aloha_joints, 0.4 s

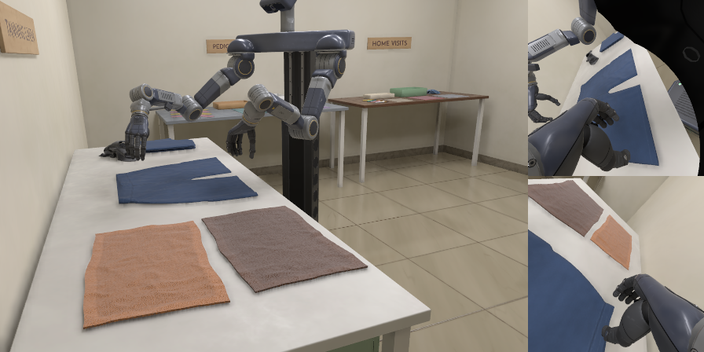R joints 39 58 -43 58 56 -72 -41, 651 -315 960, 6 -8 -99, 81 59 0, 55, tips 15 12 124, 21 82 125, 4 82 125, -12 82 122, -27 85 109. L joints -10 47 0 67 40 -116 -84, 490 26 957, 0 1 -100, 37 93 1, 55, tips 15 -12 124, 21 -82 126, 4 -82 125, -12 -82 122, -27 -85 109. Torso joints 628. Base. Camera 1753 747 1301, -85 -44 -28, -45 89 -3
[-0.183, 0.813, 0.002, 1.172, 0.704, -2.018, -1.468, 0.57, 0.015, -0.012, 0.124, 0.021, -0.082, 0.126, 0.004, -0.082, 0.125, -0.012, -0.082, 0.122, -0.027, -0.085, 0.109, 0.679, 1.019, -0.748, 1.009, 0.976, -1.252, -0.715, 0.57, 0.015, 0.012, 0.124, 0.021, 0.082, 0.125, 0.004, 0.082, 0.125, -0.012, 0.082, 0.122, -0.027, 0.085, 0.109, 0.628, 0.000, 0.000, 0.000]

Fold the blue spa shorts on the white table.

[-0.059, 0.966, -0.276, 0.926, 0.910, -2.016, -1.676, 0.57, 0.015, -0.011, 0.124, 0.021, -0.082, 0.126, 0.004, -0.082, 0.125, -0.012, -0.082, 0.122, -0.027, -0.085, 0.109, 0.529, 1.153, -0.717, 0.694, 1.057, -1.174, -0.900, 0.57, 0.015, 0.011, 0.124, 0.021, 0.082, 0.126, 0.004, 0.082, 0.125, -0.012, 0.083, 0.122, -0.027, 0.085, 0.109, 0.628, 0.000, 0.000, 0.000]
